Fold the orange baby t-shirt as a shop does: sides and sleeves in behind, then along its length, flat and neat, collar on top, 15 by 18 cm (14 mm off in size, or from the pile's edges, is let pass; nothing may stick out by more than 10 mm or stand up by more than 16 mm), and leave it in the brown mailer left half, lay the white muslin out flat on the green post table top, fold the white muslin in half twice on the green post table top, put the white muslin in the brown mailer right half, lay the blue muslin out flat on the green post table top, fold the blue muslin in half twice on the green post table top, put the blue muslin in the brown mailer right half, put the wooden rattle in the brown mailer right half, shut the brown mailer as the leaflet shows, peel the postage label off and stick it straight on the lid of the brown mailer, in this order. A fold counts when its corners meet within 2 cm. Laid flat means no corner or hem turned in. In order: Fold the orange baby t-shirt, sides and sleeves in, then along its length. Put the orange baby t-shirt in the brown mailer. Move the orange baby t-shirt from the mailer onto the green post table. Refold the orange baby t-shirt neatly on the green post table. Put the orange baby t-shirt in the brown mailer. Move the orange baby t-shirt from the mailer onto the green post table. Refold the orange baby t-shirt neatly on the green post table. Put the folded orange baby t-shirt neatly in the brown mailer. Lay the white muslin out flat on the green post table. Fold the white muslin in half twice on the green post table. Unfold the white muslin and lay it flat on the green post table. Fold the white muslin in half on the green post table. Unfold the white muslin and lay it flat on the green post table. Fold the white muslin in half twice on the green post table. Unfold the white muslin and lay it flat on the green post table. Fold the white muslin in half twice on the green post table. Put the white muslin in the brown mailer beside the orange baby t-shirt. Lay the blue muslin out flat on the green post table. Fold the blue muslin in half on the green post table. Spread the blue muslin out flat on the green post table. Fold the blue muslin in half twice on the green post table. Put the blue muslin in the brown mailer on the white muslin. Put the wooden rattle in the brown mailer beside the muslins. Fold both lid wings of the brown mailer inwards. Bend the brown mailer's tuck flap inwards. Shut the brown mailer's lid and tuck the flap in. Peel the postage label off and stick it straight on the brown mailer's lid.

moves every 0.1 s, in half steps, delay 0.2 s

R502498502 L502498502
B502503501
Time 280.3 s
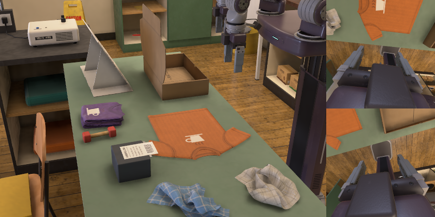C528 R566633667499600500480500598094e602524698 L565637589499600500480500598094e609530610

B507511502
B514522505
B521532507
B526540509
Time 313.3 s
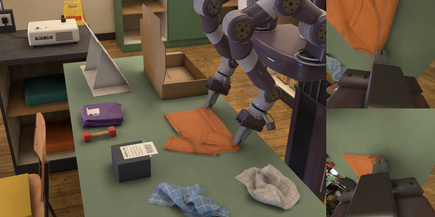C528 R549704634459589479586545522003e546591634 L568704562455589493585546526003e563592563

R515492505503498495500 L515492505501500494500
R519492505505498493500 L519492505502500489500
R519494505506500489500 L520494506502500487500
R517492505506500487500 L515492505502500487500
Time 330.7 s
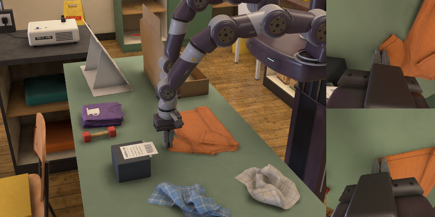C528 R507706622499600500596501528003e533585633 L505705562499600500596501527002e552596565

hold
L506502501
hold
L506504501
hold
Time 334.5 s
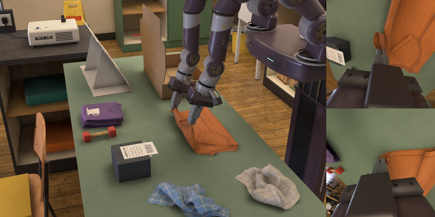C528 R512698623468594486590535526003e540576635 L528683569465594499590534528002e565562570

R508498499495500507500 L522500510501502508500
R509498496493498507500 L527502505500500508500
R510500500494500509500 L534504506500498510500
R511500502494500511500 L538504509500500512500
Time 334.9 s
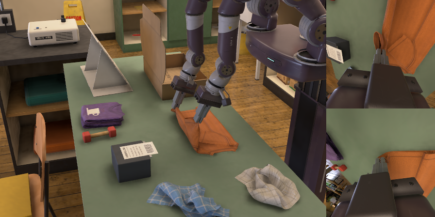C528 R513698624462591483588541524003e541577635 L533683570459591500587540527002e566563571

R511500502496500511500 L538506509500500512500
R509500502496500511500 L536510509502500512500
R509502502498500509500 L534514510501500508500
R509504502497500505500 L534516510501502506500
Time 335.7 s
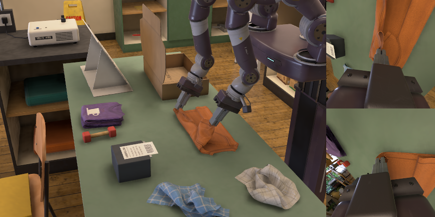C528 R517700625452585479582552522003e541582635 L548690574448585502582550528002e565574575

R505508503 L519532505
R504508501 L515532503
R504506499 L513530502
R504504499 L509524502502500500500
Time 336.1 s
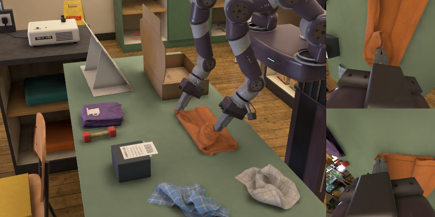C528 R518702625451584479582553522003e541584635 L552697576447585502581551529002e564583576

R504504501 L509518502
L508510500
hold
L502500500
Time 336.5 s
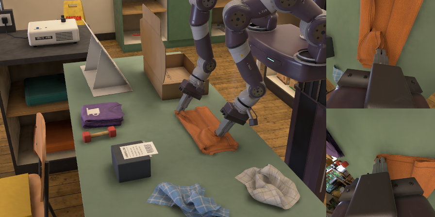C528 R518703625451584479582553522003e541585635 L553702576447585503581550529002e564588576

hold
hold
Re542498518 Le553486498
hold
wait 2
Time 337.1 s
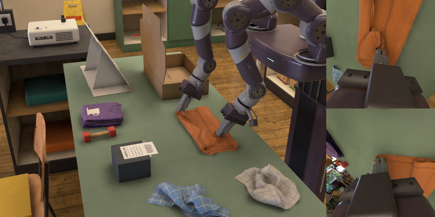C528 R518703625451584479582553522003e546585637 L553702576447585503582550529002e564588576

Re549502521 Le553486498
hold
hold
L502498502
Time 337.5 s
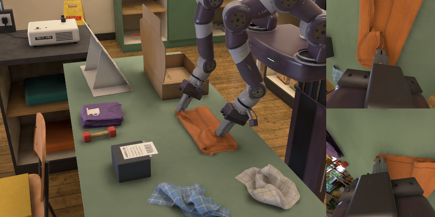C528 R518703625451584479582553522003e553585640 L553702576447585503582550529002e564588576

hold
hold
hold
R502498500 L500498500
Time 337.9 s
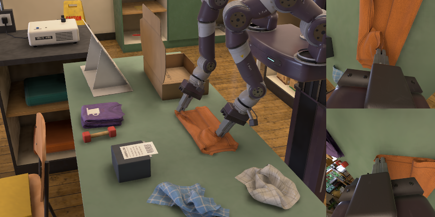C528 R518703625451584479582553522003e553585640 L553702576447585503582550529002e564588576

hold
R500500498
hold
R502498500
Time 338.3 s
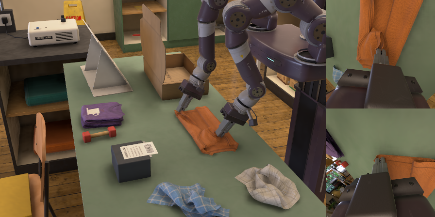C528 R518703625451584479582553522003e553585640 L553702576447585503582550529002e564588576

hold
hold
hold
R505492503500500498514 L506494501500502500514
R511488504502500498515 L511490502500502498516
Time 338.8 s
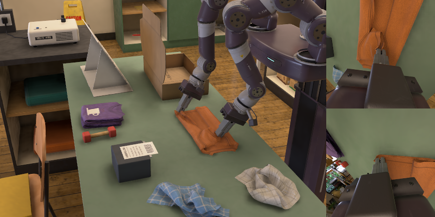C528 R518703625451584479582553522003e553585640 L553702576447585503582550529002e564588576

R517492505501500496500 L517490503501500496500
R522496506503500493500 L521494504501500494500
R522498506504500491500 L523498506500500492500
R523498506504500491500 L524500508500500490500
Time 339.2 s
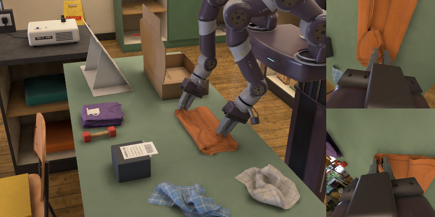C528 R521701626454586480584550522018e553582640 L556700577450586503583547529018e564586577

R523498506504500491500 L524498508500500488500
R524496508504500489500 L522496506500500488500
R517492505504500489500 L517494505500500488500
R511490502504500489503 L511490502500500490503
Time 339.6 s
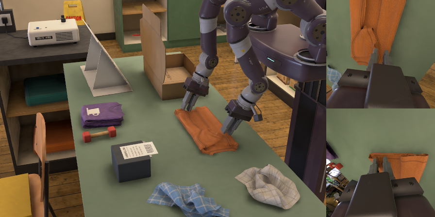C528 R526701627461590483587543524018e554580639 L561700578457590503587540529018e565583579

R506484501504500491500 L506484501500500490500
R504480501504500491504 L506480501500500490500
R506478501504500491500 L504478501500500490500
R507478503502500491500 L504478501500500490500
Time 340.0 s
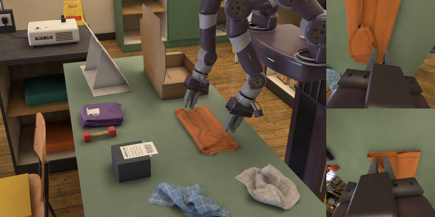C528 R527698627468593486590535525022e554575639 L563697578465593503590533528021e565577579

R504486501 L502486502
R502494500502500498500
R502498500
L502498500
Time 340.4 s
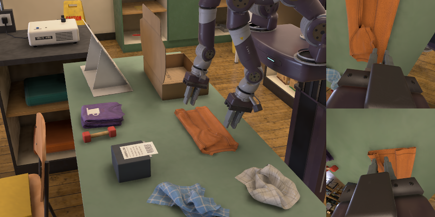C528 R528695628471595487592531526022e555572640 L563694579469595503591529528021e566573579

hold
hold
L504500501
hold
hold
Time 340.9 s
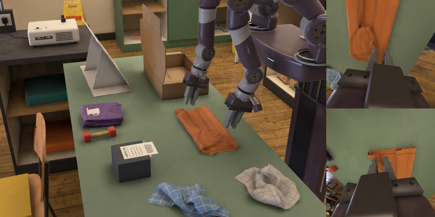C528 R528695628472595487592531526022e555572640 L564694579469595503591529528021e566573579

L502498500
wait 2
R506486499501500496506 L499486494499500496507
R508472499504500491517 L495472487498500490517
R509458496506500487500 L492462479497500484500
R513450493507500482513 L491454473496500480514
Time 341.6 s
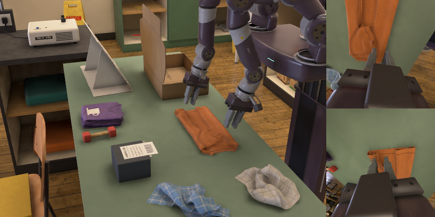C528 R529693628474596488592528526036e555569639 L563692578471596503592527528038e566568577

R513442492510500480500 L488444468496500478500
R514436489510500480519 L485440464496500478518
R519436482507500482500 L485440462497500482500
R520440476506500487515 L486440460499500486515
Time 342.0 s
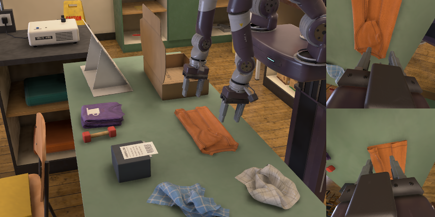C528 R531682626487599494595515527066e559557639 L561681571485599500595514528067e571554570

R519446472506498489500 L486446460500500488500
R517454472504498491508 L487454462500498490509
R514464479503500493500 L490462469500498492500
R512472486503500493500e498478488 L492472477499500494500e511488492
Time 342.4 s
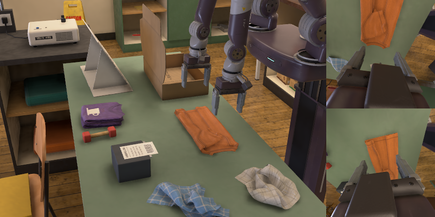C528 R535669621496600498596504528094e564549637 L557669563496600500596504528094e577544564

R507484493501500496500 L496484489e509496494
R502496498 L500494498500500498500e504500497
hold
hold
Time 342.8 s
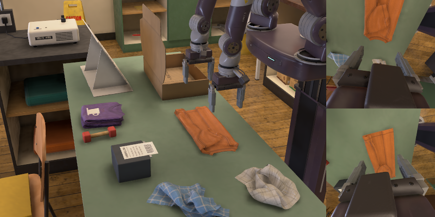C528 R537665618500600500596501528094e565546636 L556664558500600500596501528094e579542562

B500501499
B499507490
B497519474
B496531457
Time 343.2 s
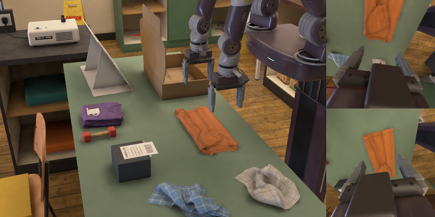C528 R536664618500600500596501528094e565546635 L556664559500600500596500528094e579542562

B496540445
B495545440
B495545440
B496540445
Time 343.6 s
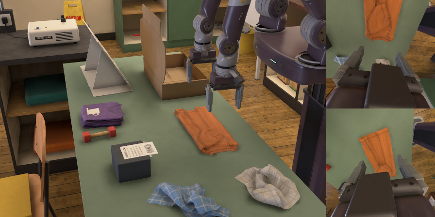C528 R543664618499600500599501514094e574546630 L553664556500600500599500514094e576542555

B497530458
B498518475
hold
hold
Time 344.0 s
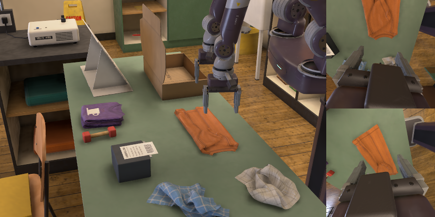C528 R549664615499600500600501499094e581546625 L550664553500600500600500499094e573542551

L503498504
hold
hold
hold
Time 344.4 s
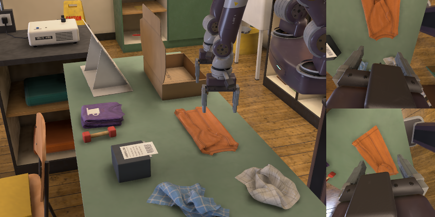C528 R549665617500600500600500498094e581546625 L550664554500600499600500498094e573542551

hold
R502498502
hold
hold
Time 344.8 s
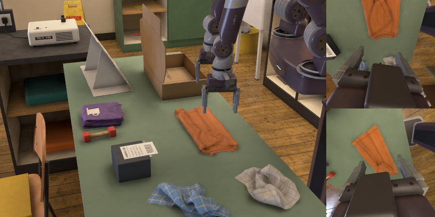C528 R549664616499600500600501499094e581546625 L550664553500600500600500498094e573542550

R500500502500494500500 L500502502500506500500
R499502504500486500496 L499504506500510500497
R497502507500480500500 L498506511500514500500
R496504509500476500496 L496510513500520500494
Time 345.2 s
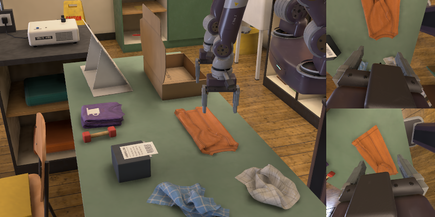C528 R549665616500600500600500502094e581546625 L550665554500600500600500495094e573542551

R494504511500472500500 L497512515500524500500
R492504512500468500496 L495510517500524500491
R492504512500466502500 L495510517500526502500
R492504512500466502497 L495512517500526502500
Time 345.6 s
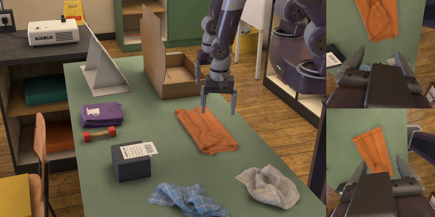C528 R547666619500600500598500522081e579547626 L548667557500600499598500480085e571545554

R492504512500468500500 L495512517500526500500
R492506512500468500496 L495510515500526500495
R492506512500468500500 L495510515502526500500
R494504509500468500496 L495512517502526500500
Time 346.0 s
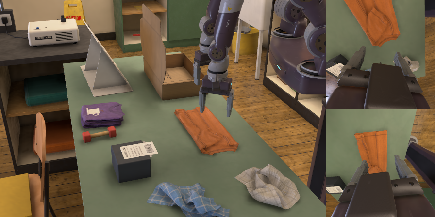C528 R545667621500600500589501546074e577549628 L547670561500600499592500460080e569548557

R494504509500466500500 L497514517500524500500
R494506511500466500496 L495512515500524502495
R494506511500468500500 L497512515500526502500
R496506511500468502497 L497514515500526500497
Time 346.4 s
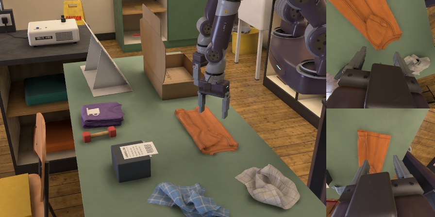C528 R543669623500600500573500568066e575550629 L545673564500600499582500443075e567551559

R498506511500468502500 L495516515500526500500
R498508511500468500496 L496516513500526500500
R498508509500468500500 L496516513502524500500
R498508509500466500495 L496518513502522500497
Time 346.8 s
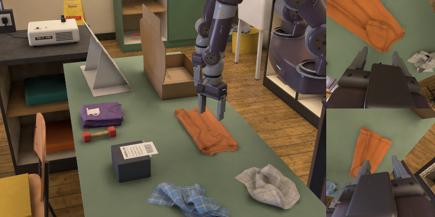C528 R541670626499600500554501584059e574552631 L544677568500600499569499427072e565554562

R500512510500466500500 L496520513500520502500
R504514509500468502494 L496522513500516502500
R508514511500468502500 L496524513500514500500
R510516510500468500495 L496526511500512500500
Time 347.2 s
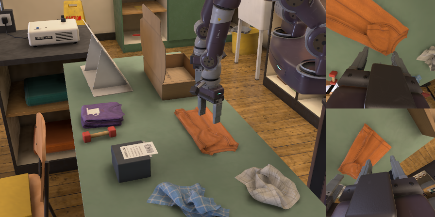C528 R541673628500600499530501595048e572554632 L543682571500600499556500417069e563559565

R510518510500468500500 L496530511500512502500
R510520510502468500495 L498532511500514502497
R510522508502468500500 L498534509500514500500
R510524508500468500497 L499536506502514500500
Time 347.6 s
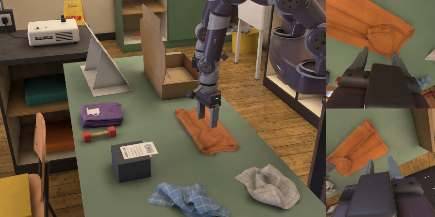C528 R543677631500600499506501600038e571557633 L541688573500600499547500412069e561566567

R507526507500470502500 L501538504502510502500
R505524505500472502500 L502536500500506502500
R507522505500478500500 L502532500
R505518503500486500500 L502528500500502500500
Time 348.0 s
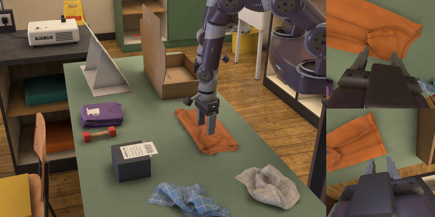C528 R544683632499600500481500598035e569561634 L541697575500600500539500408066e558574569

R502510502500492500500 L502516500
hold
hold
hold
